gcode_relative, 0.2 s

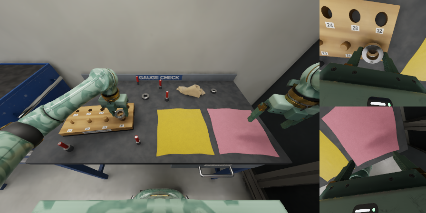R 379 -432 980, -1 -1 -100, -26 -97 1, 110. L 476 202 903, -1 0 -100, -2 -100 0, 57. Base. Head 0 50. Camera 153 0 1345, 64 0 -77, 0 -100 0

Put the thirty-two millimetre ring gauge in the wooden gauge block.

T2 G91 G1 X-0.3 Y-0.3 Z-1.3 A0.0 B0.0 C0.0 S47.1
